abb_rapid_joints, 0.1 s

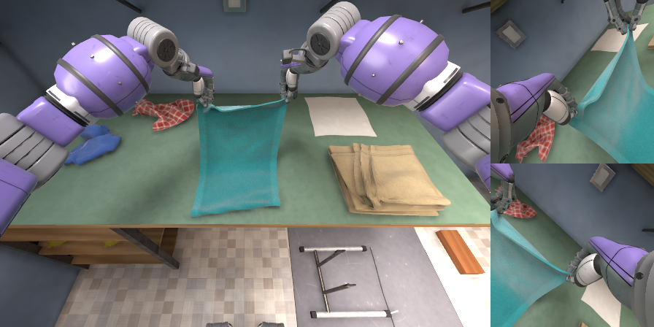R joints 92 33 -69 82 56 -70 34, 625 -121 252, -2 0 -100, 98 22 -1, 0, tips 14 41 124, 20 55 126, 4 55 125, -13 49 122. L joints 84 31 -57 78 57 -69 14, 626 118 231, -1 0 -100, -90 43 1, 0, tips 16 -45 121, 21 -58 126, 5 -58 125, -12 -51 121. Torso joints 495. Base. Head 0 52. Camera 126 0 580, 61 0 -79, 0 -100 0
T_ROB_R: MoveAbsJ [91.9,33.0,-68.7,81.9,55.8,-69.8,34.2], vmax, fine, tool0;
T_ROB_R: g_MoveTo 0.0;
T_ROB_R: Set_thumb [14.3,40.6,124.1];
T_ROB_R: Set_index [20.3,55.1,126.0];
T_ROB_R: Set_middle [3.7,54.5,125.2];
T_ROB_R: Set_ring [-12.8,48.9,122.0];
T_ROB_L: MoveAbsJ [83.7,30.7,-57.4,78.0,57.2,-68.7,13.6], vmax, fine, tool0;
T_ROB_L: g_MoveTo 0.0;
T_ROB_L: Set_thumb [16.1,-44.6,121.2];
T_ROB_L: Set_index [20.6,-58.3,126.0];
T_ROB_L: Set_middle [5.2,-57.7,125.3];
T_ROB_L: Set_ring [-12.1,-51.1,121.4];
Set_torso [494.5];
Set_base [0.0,0.0,0.0];
Set_head [0.0,52.1];

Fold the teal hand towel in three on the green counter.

T_ROB_R: MoveAbsJ [91.7,30.6,-69.1,76.5,55.9,-68.2,31.6], vmax, fine, tool0;
T_ROB_R: Set_thumb [16.9,56.7,117.9];
T_ROB_R: Set_index [19.8,44.0,121.9];
T_ROB_R: Set_middle [4.4,50.5,123.2];
T_ROB_R: Set_ring [-12.8,48.8,122.0];
T_ROB_L: MoveAbsJ [84.1,28.5,-58.1,72.4,58.0,-66.5,10.7], vmax, fine, tool0;
T_ROB_L: Set_thumb [20.5,-74.9,103.2];
T_ROB_L: Set_index [19.5,-31.5,112.9];
T_ROB_L: Set_middle [5.1,-45.0,119.0];
T_ROB_L: Set_ring [-12.1,-51.0,121.3];
Set_head [0.1,51.9];
